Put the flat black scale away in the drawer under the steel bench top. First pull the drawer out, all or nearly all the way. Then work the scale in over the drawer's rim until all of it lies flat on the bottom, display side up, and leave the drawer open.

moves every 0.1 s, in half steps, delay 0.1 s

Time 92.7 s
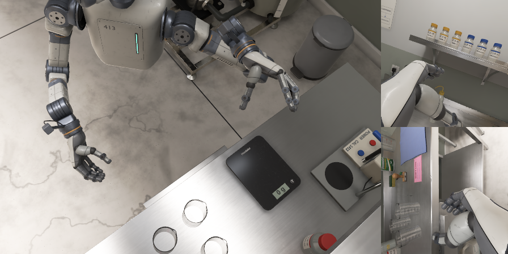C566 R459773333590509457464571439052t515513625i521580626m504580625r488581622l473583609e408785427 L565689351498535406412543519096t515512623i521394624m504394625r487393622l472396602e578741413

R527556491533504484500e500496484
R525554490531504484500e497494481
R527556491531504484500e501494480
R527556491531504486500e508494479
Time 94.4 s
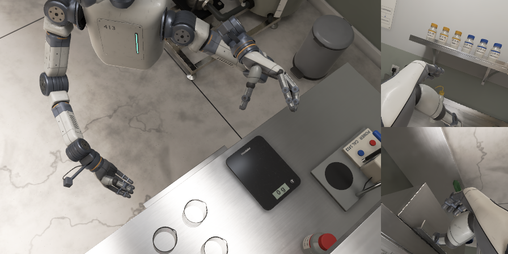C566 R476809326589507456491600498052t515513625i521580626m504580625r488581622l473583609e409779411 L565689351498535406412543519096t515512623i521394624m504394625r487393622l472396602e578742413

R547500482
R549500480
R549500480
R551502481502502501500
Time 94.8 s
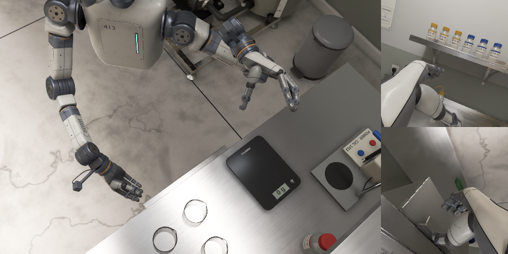C566 R485809323589507456492600498052t515513625i521580626m504580625r488581622l473583609e416778406 L565689351498535406412543519096t515512623i521394624m504394625r487393622l472396602e578741413

R547502482
R545500481t500501500i500499500m500499500r500499500l500499500e532482474
R534500480e523478471
R522500479r500499500e518478474
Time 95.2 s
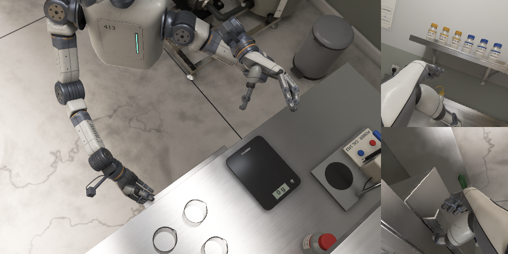C566 R497809318589507455491600499051t515514625i521580626m504580625r488581622l473582609e426773399 L565689351498535406412543519096t515512623i521394624m504394625r487393622l472396602e578741413

R515498483i500498500m500499500r500499500l500498500e514482481
Rt505505500i500495500m500495500r500495500l500494500
Ri500494500r500495500
Ri500494500m500495500r500495500l500494500
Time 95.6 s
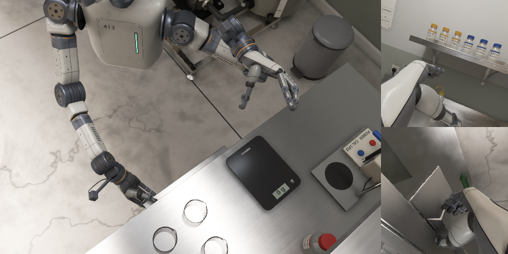C566 R497810316589506455492600498050t508513624i521577626m504578625r488579622l473580609e426772398 L565689351498535406412543519096t515512623i521394624m504394625r487393622l472396602e578741413

Rt506505501i500494500m500495500r500495500l500495500
Ri500494500m500495500r500495500l500495500
Rt506501501i500494500m500495500r500495500l500495500
Ri500494500m500495500r500494500l500495500
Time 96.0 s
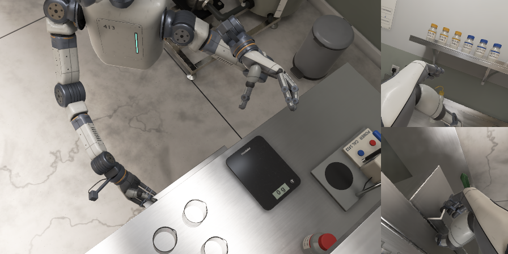C566 R497809316589506455493600498042t509513624i521569626m504571625r488572622l473572609e426772398 L565689351498535406412543519096t515512623i521394624m504394625r487393622l472396602e578741413

Ri500494500m500495500r500494500l500495500
Ri500493500m500495500r500494500l500495500
Ri500493500m500495500r500494500l500495500
Ri500493500m500495500r500494500l500495500
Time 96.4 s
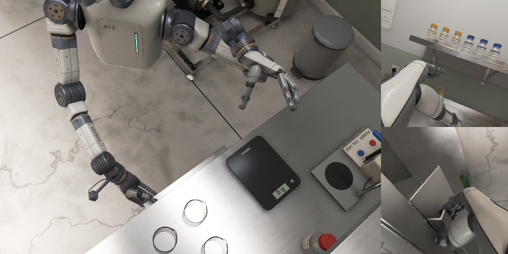C566 R497810316589506455493600498036t508513624i521562626m504565625r488565622l472566609e426772398 L565689351498535406412543519096t515512623i521394624m504394625r487393622l472396602e578741413

Ri500493500m500495500r500494500l500495500
Ri500493499m500495500r500494500l500495500
Rm500495500r500494500l500495500
Rm500495500r500494500l500495500
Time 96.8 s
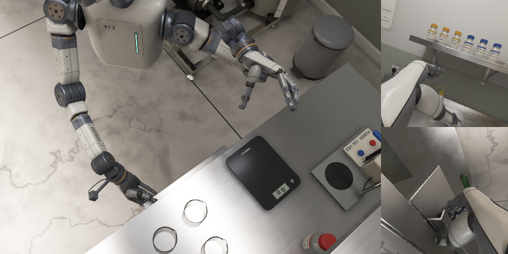C566 R497810316589506455492600498027t509513624i521552626m504558625r488557622l472559609e426772398 L565689351498535406412543519096t515512623i521394624m504394625r487393622l472396602e578741413

Ri500499500m500495500r500499499l500495500
Rm500495500r500500499
Rt507512500i500497499m500500499r500497499l500495500
Rt507525497i499491496m500498498r500497499
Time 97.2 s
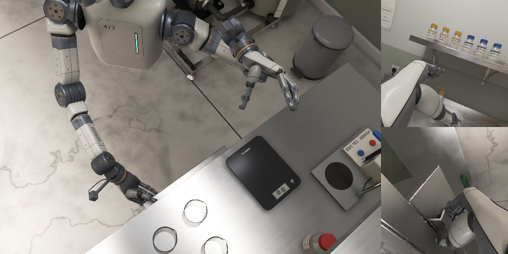C566 R497810316589506455492600498024t508512624i521552626m504552626r487556622l472553609e426772398 L565689351498535406412543519096t515512623i521394624m504394625r487393622l472396602e578741413

Rt509538491i498484492m500495496r501495498
Rt510542487i498482491m500493496r501493497
hold
Rt511536487i496483492m501494498l500499500
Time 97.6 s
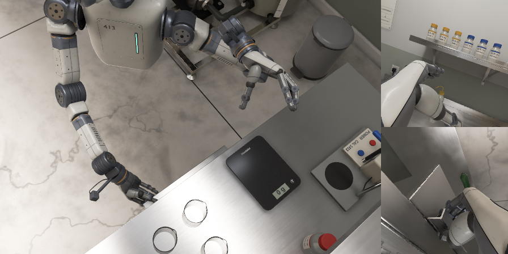C566 R498810316589506455493600498008t507524622i523547623m504548622r487555622l472550609e426772398 L565689351498535406412543519096t515512623i521394624m504394625r487393622l472396602e578741413

Rt511537487i497481491m501494499
hold
R512496495m500498500
hold
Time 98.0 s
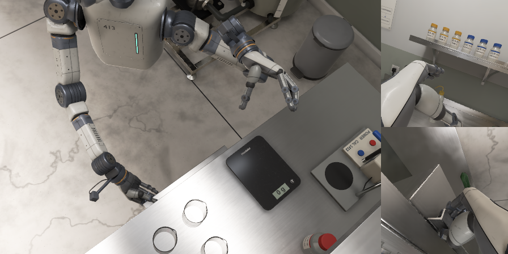C566 R498810316589505455493600498006t507524623i521547624m505542621r487554622l472549609e426772398 L565689351498535406412543519096t515512623i521394624m504394625r487393622l472396602e578741413

hold
Re497484482
Re488478476
R512494495500500506500e489476474
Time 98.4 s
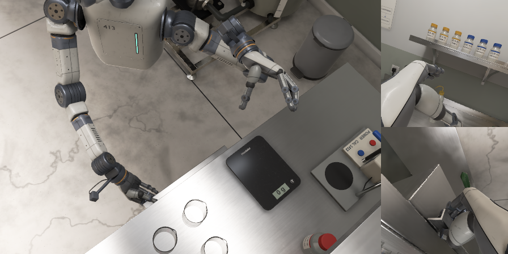C566 R498810316589505455494600498006t507524623i521547624m505542621r487553622l472549609e425771397 L565689351498535406412543519096t515512623i521394624m504394625r487393622l472396602e578741413

Re492478477 L502504499t500497501i500503501m500503500r500504500l500502501
R503494503 L514530485508508502500t500489501i500512501m500512500r500512500l500509505
R496494513 L532562467515518506500t500488501m500512500r500512500l500508504
R478496533 L540580459519522507500t500488500i500511500m500512500r500512500l501507503
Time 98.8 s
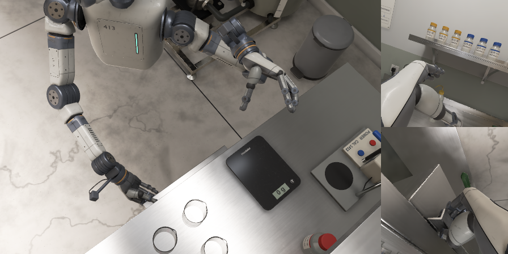C566 R498810316589504455494600498006t508524623i521548625m505543621r487554622l472549609e421769394 L566691350495537407412542522094t515508624i521399626m504398625r488398622l472399604e577744412

R461496558e431516531 L539582463517522505500t500489500i500510500m500512500r500512500l501510503
R443498578t508536486i497476488m500496497r501493497 L537582463517522507500t500494500i500504500m500502500r500506500l500505502
R437496586 L538582461519520507500m500502500
R436496590 L540584459519520505500t500493500i500502500m500502500r500502500l499500499
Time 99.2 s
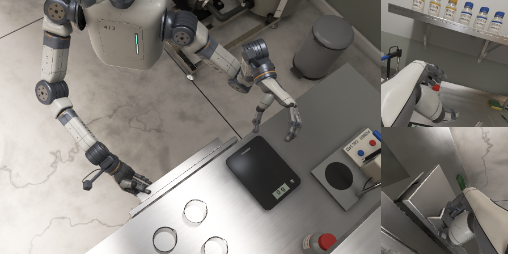C566 R488809328589505455493600498007t509525623i521550625m505543621r487555622l472549609e404774405 L575713340475550417416532544066t515493624i521413626m504411625r488413622l473413610e567762414

R435496594m500497498 L541584457519522505500t501479498i500510499m500508499
R435496592 L538582459519522507500t500498500i500501500m500501500
R435496592e422482572 L538582459519522507500t500505500i500500499m500501500
R435496594e424472572 L541584457521522508500i500497500
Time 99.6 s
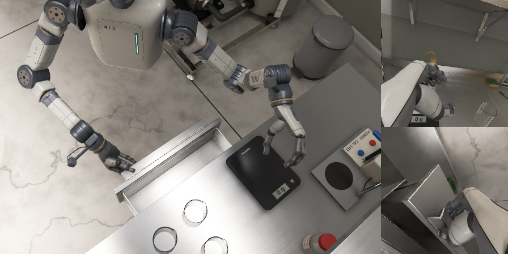C566 R476809345589506455493600498007t509525623i521550625m505543621r487555622l472549609e391774417 L582729332461559429423522560048t516480624i521418625m504416625r488415622l472414609e566764415

R435496594e428464573 L540584459519522505500
R435496594e432454573 L538584459519520505500
R437496595e435442569 L538584459519520505500
R437496595t507536487i497476488m499498499e439430564 L534580466513516504500
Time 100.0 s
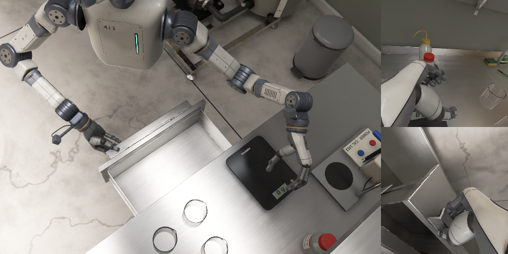C566 R459809366589506455493600498007t509525623i521551626m505543621r487555622l472549609e371763437 L591751322445566449436505577060t515491624i521415625m504415625r488415622l472413609e570757411

R436496596e445418557 L526574474508508502500
R435496598e451408551 L518572480504504499500
R438494595e459404536 L514566485
R449494581e469414521 L508550492
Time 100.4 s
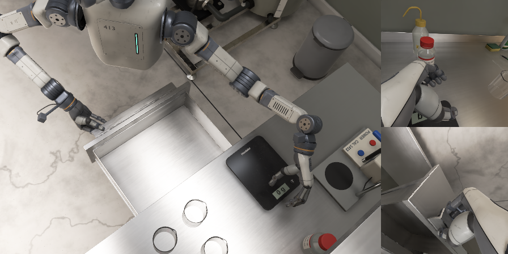C566 R444809385589506454493600498008t509525623i521551626m504544622r487554622l472549609e361744447 L595768316440568457442500581060t515491624i521415625m504415625r488415622l472413609e569755406

R460494568e479430507 L505532497500498500500
R467494559t505536487m501496498r501494498e486440498 L504522501
R465494561t509537486r501494497e489444501 L501518502
R459496565 L501508502
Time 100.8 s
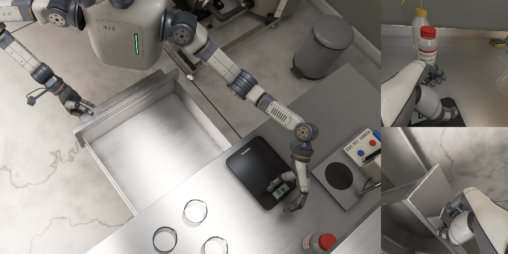C566 R436809397589506454492600498008t510525623i522551626m504544622r487555623l472549609e358734447 L596775315441568457441500581060t515491624i521415625m504415625r488415622l472413609e568757405

R457494567
R464494556
R479494540
R494494521
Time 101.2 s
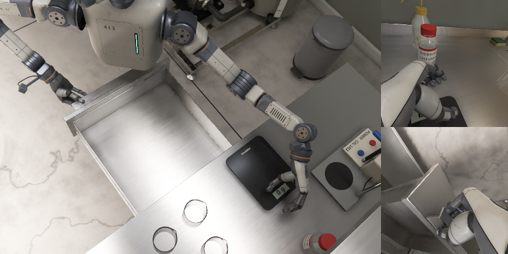C566 R427809408589505455493600498008t512525623i522552626m503545623r488555623l472549609e357725450 L596776316441568457441500581060t515491624i521415625m504415625r488415622l472413609e567757406

R501494511
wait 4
L501500502
hold
hold
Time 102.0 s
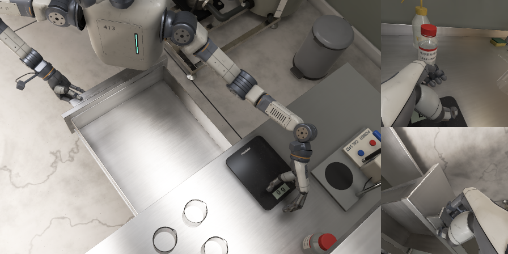C566 R425809410589505455493600498008t512525623i522552626m503545623r488555623l472549609e357724450 L596776316441568457441500581060t515491624i521415625m504415625r488415622l472413609e567757406

R502500501500500500500
hold
hold
hold
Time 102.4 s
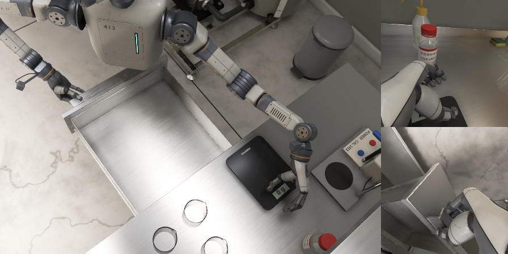C566 R425810410589503455495600497008t511525623i521551626m504544622r488555622l472549609e357725450 L596776316441568457441500581060t515491624i521415625m504415625r488415622l472413609e567757406

R500500500500500500500i497477489m501497498
hold
hold
hold
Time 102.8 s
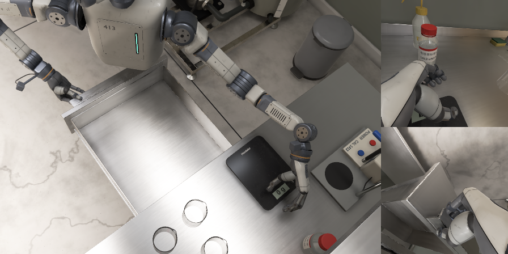C566 R425810410589500455497600496007t511524623i521550626m504544622r488554622l472549609e357726450 L596776316441568457441500581060t515491624i521415625m504415625r488415622l472413609e567757406

hold
R500500500500500500500
hold
hold
hold
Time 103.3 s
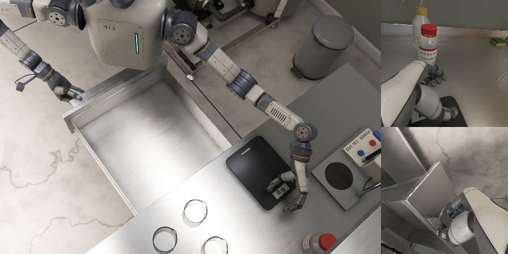C566 R425810410589499455499600495007t511524624i521550626m504543622r488554622l472549609e357726450 L596776316441568457441500581060t515491624i521415625m504415625r488415622l472413609e567757406

Rt505526493i498485494m500499500r500497499 L502500501
Rt501506499i500496499r500499500 L503504503
Rt500499500i500502500m500501500r500502500l500502500 L505506505
R500500500500500500500t500497499i499504500m500504499r500504500l500504500 L500500500
Rt500496499i500508500m499510500r500511501l500508500 L497496497
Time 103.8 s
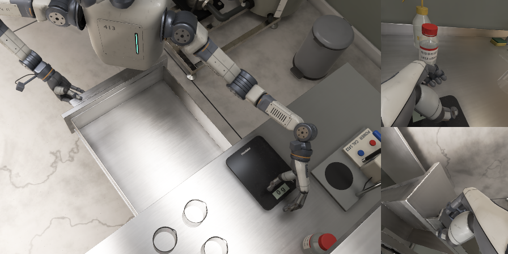C566 R425810410589499455499600496010t511522624i522551626m504544622r488555623l472550609e357726450 L597777316441568457441500581060t515491624i521415625m504415625r488415622l472413609e567757406

Rt502487500i501526498m499527502r500520499l499521500
Rt503487500i499530496m500527503r500516499l500524500
Rt503495501i499529495m501519502r500511499
Rt502505500i498512498m501509501l501510500
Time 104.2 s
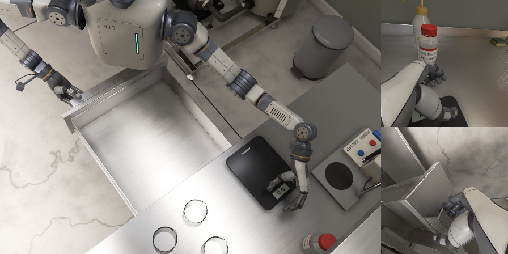C566 R425810411589499455499600495044t513511624i522572625m503567624r488573622l471569610e357726450 L596776316441568457441500581060t515491624i521415625m504415625r488415622l472413609e567757406

Rt501508501i500498502
Ri500492503 L503502503
L505506505500498500500
Ri500496501 L505508505
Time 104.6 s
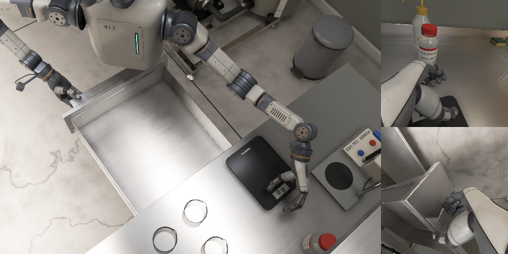C566 R425810410589499455499600495047t515516624i521580624m504576625r487577622l472579609e357726450 L596777316441568457441500581060t515491624i521415625m504415625r488415622l472413609e567757406

L505508505
L507506506
L505508505500498500500
L503508505
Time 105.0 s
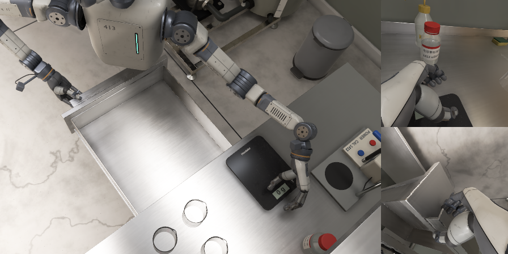C566 R425810410589499455499600496044t515517625i521576625m504576625r487577622l472579610e357726450 L598778317441568456440500580060t515491624i521415625m504415625r488415622l472413609e567758407

L501510502
L502510501
L500510500
L500510500
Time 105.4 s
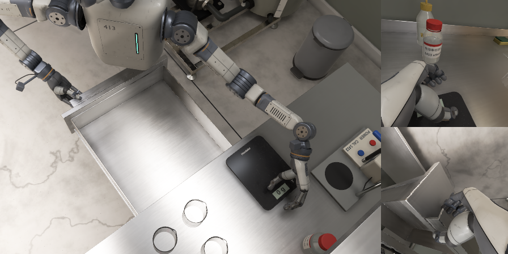C566 R425810410589499455499600496044t515517625i521576625m504576625r487577622l472579610e357726450 L598780318442568456440500580060t515491624i521415625m504415625r488415622l472413609e567759407

L500512500
L500512500
L500510500
L500510500
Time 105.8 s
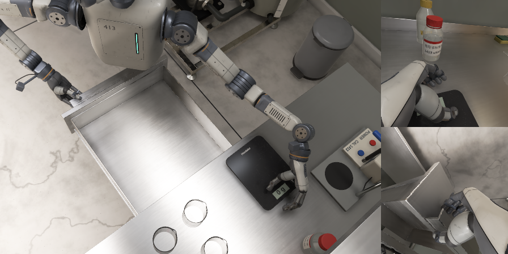C566 R425810410589499455499600496044t515517625i521576625m504576625r487577622l472579610e357726450 L598783318442568456440500580060t515491624i521415625m504415625r488415622l472413609e567759407

L500510500
L500512500
L500512500
L500510500
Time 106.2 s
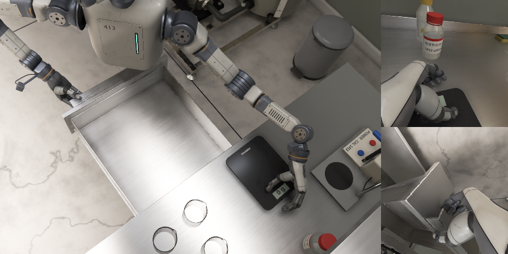C566 R425810410589499455499600496044t515517625i521576625m504576625r487577622l472579609e357726450 L598785318442568456440500580060t515491624i521415625m504415625r488415622l472413609e566760407

L500510500
L500512500t499500500
L500500500
hold
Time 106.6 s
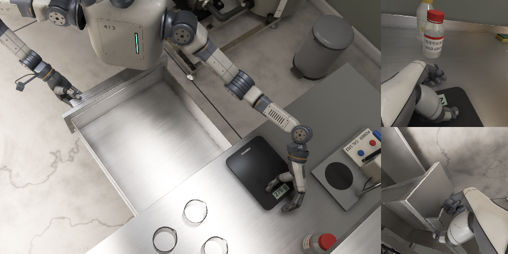C566 R425810411589499455499600495044t515517625i521576625m504576625r487577622l472579610e357726450 L598786318442568456440500580061t517491624i521415625m504415625r488415622l473414609e566760407

Lt497500500
hold
hold
hold
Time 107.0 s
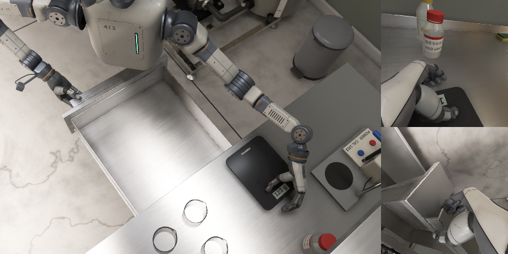C566 R425810410589499455499600496044t515517625i521576625m504576625r487577622l472579610e357726450 L598786318442568456440500580060t516491624i521415625m504415625r488415622l473413609e566760407

L487502509
L476502520
L467502530500508500500
L458502538500514500500
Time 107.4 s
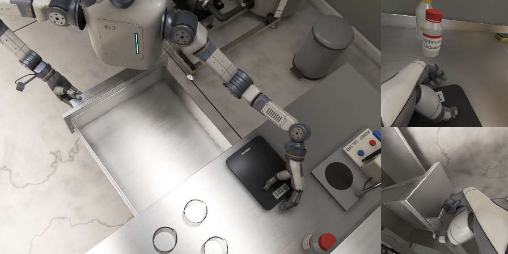C566 R425810410589499455499600496044t515517625i521576625m504576625r487577622l472579610e357726450 L595786321442568456440500580060t515490624i521415625m504415625r488415622l472413609e565764412

L453502543500516500500t498501500
L452504545500516500500m500504500
L454504547499518502500m500505500r500503500
R498500501 L458504548501518502500m500506500l500501501
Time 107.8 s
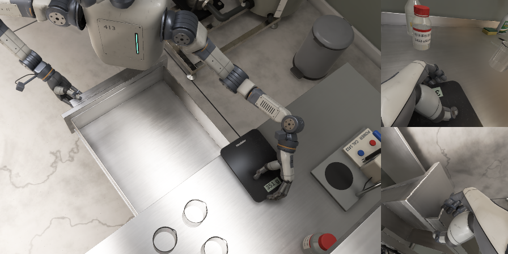C566 R425810410589499455499600496044t515517625i521576625m504576625r487577622l472579610e357726450 L587786329438569461448501585062t516490625i521415625m504412625r487413622l472413609e563768419

R487498511 L463504544502514501500t499497500i500502501m500502500r500501500l500502501
R476498520 L470502535502512501500t500492499i500505500
R473498524 L486492513t500488499i500506500m500503499r500501500l500501500
R471498523 L500480492t500492499
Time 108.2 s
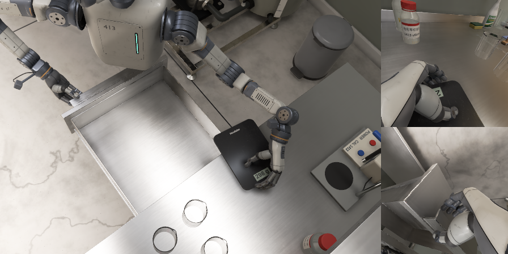C566 R423810413589499455499600496044t515517625i521576625m504576625r487577622l472579610e357724450 L580786338434568468457501590059t515488624i521417626m504412626r487413622l473413609e561771425

R471498523 L507466483t499507500i500496500m500503500r500501500l500499500
R473498524 L506462487
R484498514 L504476493
R495500505 L501492498
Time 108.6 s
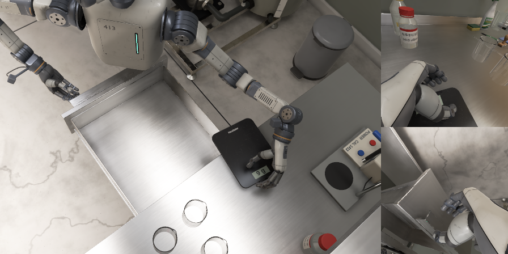C566 R416809418589499455499600496044t515517625i521576625m504576625r487577622l472579610e357721451 L580779336434568469458500591058t515489624i521417625m504416625r487415622l473413609e564768423

hold
hold
hold
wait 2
L501502498
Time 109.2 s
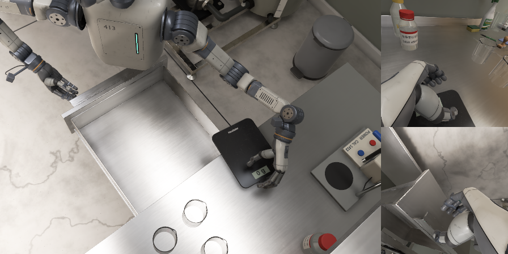C566 R416809419589499455499600496044t515517625i521576625m504576625r487577622l472579610e357721451 L580779335434568469458500591060t514491624i521416625m504416625r487415622l473413609e564768423

hold
L500500500
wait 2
R500496500 L500496500
R500486500e500484500 L500486500e500486500
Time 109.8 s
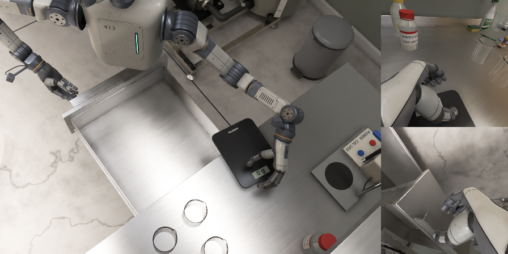C566 R416809418589499455499600495044t515517625i521576625m504576625r487577622l472579610e357721451 L580779335434568469458500591060t514491624i521416625m504416625r487415622l473413609e564768422

R500470500e500470500 L500470500e500468500
R500458500e500458500 L500458500e500458500
R500450500e500450500 L500450500e502456499
R500450500e500450500 L500450500e502456499
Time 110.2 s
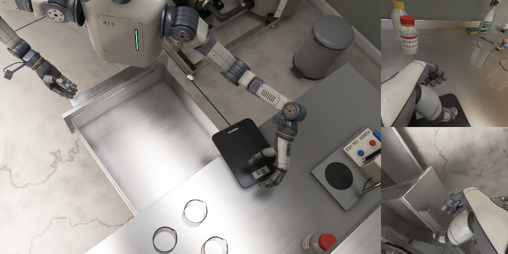C566 R416801418589499455499600495044t515517625i521576625m504576625r487577622l472579610e357712451 L580771335434568469458500591060t514491624i521416625m504416625r487415622l473413609e564760422

R500454500e500454500 L500454500e502456501
R500460500e500460500 L500460500e500458500
R500462500e500462500 L500462500e500460500
R500460500e500460500 L498460499e500460500
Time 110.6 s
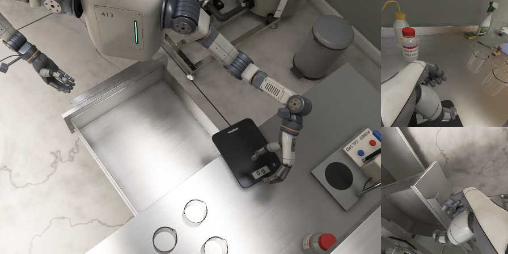C566 R416792418589499455499600496044t515517625i521576625m504576625r487577622l472579610e357704451 L580762335434568469458500591060t514491624i521416625m504416625r487415622l473413609e564753422

R500460500e500460500 L500460500e500460500
R500462500e500462500 L500464500e498462499
R500470500e500470500 L500470500e496464501
R500484500e500484500 L500482500e498474501
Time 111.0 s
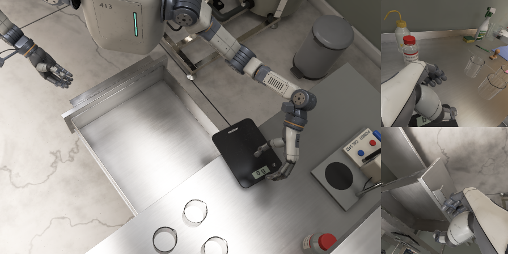C566 R416784418589499455499600496044t515517625i521576625m504576625r487577622l472579610e357696451 L580754335434568469458500591060t514491624i521416625m504416625r487415622l473413609e564744422

L500496500
hold
hold
hold
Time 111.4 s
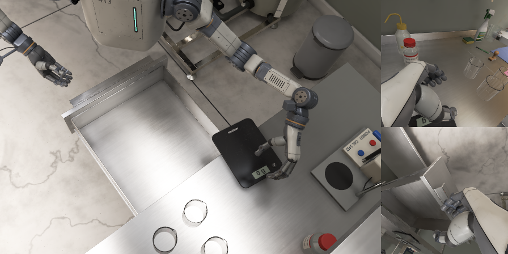C566 R416782418589499455499600495044t515517625i521576625m504576625r487577622l472579610e357694451 L580752335434568469458500591060t514491624i521416625m504416625r487415622l473413609e564741423

hold
Le487508486
L502498501e471520463
Le459524445
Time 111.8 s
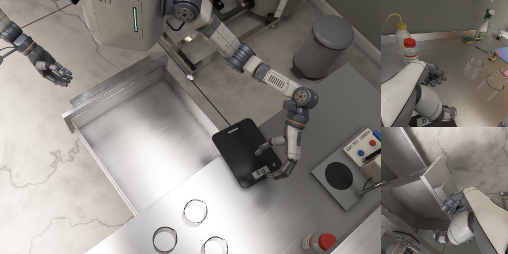C566 R416782418589499455499600495044t515517625i521576625m504576625r487577622l472579610e357694451 L580751335434568469458500591060t514491624i521416625m504416625r487415622l473413609e563741421

L502500501e456518440
Le459510439
L502500501501500498500e461502437
Le463494438
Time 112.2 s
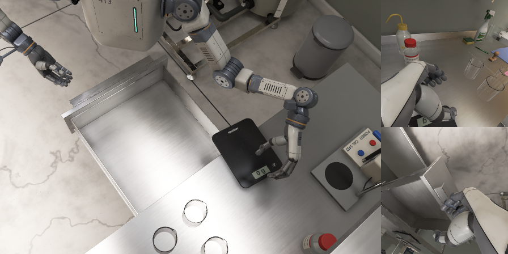C566 R416782418589499455499600495044t515517625i521576625m504576625r487577622l472579610e357694451 L580752335433568469458500591060t514491624i521416625m504416625r487415622l473413609e554745409

Le467488439
L502500501500500500500e469482440
Le472474443
L500500500502500501500e476470446
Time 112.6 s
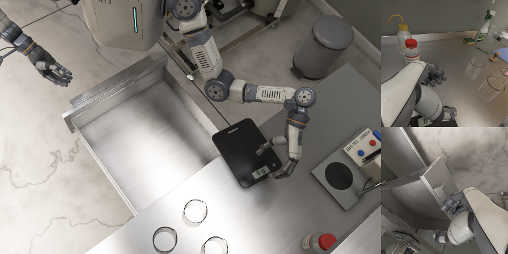C566 R416782418589499455499600495044t515517625i521576625m504576625r487577622l472579610e357694451 L580752335434568469458501591060t514491624i521416625m504416625r487415622l473413609e546743395

Le477466448
L502500501e481460449
Le484456454
Le487452457
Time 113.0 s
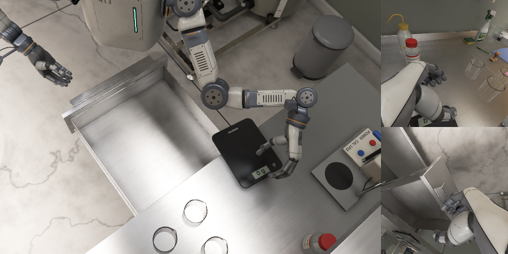C566 R416782418589499455499600495044t515517625i521576625m504576625r487577622l472579610e357694451 L580751335433568469459500591060t514491624i521416625m504416625r487415622l473413609e541735384

L502502501500498500500e490450462
L501502502e493448465
Le498444468
L500500500502500499500e499444473
